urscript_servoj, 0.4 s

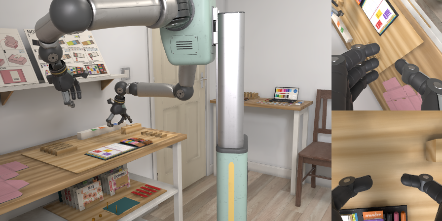R joints 5 12 11 90 -19 -78 123, 555 -405 884, 29 -18 -94, -43 -90 4, 37, tips 0 -28 129, 23 101 131, 0 26 131, -23 102 129. L joints 78 63 -86 114 -54 13 67, 490 154 1121, 7 -61 -79, -23 76 -60, 22, tips 0 21 145, 23 -19 146, 0 -19 146, -23 -19 147. Torso joints 915. Base. Camera -152 1266 1300, 23 -95 -19, -97 -23 -3
servoj([0.0920, 0.2090, 0.1981, 1.5628, -0.3260, -1.3584, 2.1464]) # right
rq_move(181) # right
set_thumb([0.000, -0.028, 0.129]) # right
set_index([0.023, 0.101, 0.131]) # right
set_middle([0.000, 0.026, 0.131]) # right
set_ring([-0.023, 0.102, 0.129]) # right
servoj([1.3666, 1.0986, -1.5005, 1.9941, -0.9507, 0.2239, 1.1722]) # left
rq_move(210) # left
set_thumb([0.000, 0.021, 0.145]) # left
set_index([0.023, -0.019, 0.146]) # left
set_middle([0.000, -0.019, 0.146]) # left
set_ring([-0.023, -0.019, 0.147]) # left
set_torso([0.915])
set_base([0.000, 0.000, 0.0000])

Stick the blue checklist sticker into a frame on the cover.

servoj([0.1834, 0.2840, 0.3556, 1.3400, -0.4034, -1.1553, 2.0415]) # right
rq_move(180) # right
set_thumb([0.000, -0.029, 0.130]) # right
set_index([0.023, 0.103, 0.129]) # right
set_ring([-0.023, 0.103, 0.129]) # right
rq_move(209) # left
set_base([0.000, 0.000, 0.0001])
